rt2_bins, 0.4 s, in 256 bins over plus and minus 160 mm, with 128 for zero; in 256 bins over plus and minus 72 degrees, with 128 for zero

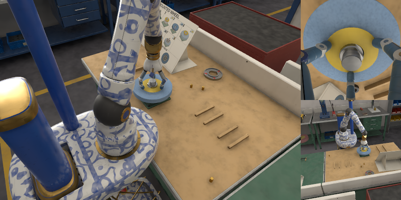R 361 243 92, -1 -1 -100, -41 91 -1, 89, tips 0 -50 146, 49 25 147, -47 26 146. Base. Camera -72 -432 759, 38 61 -70, 85 -53 0

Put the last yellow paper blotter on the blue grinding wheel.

0 131 128 145 128 128 128 84 128 118 128 132 132 128 119 135 128 128 128 128
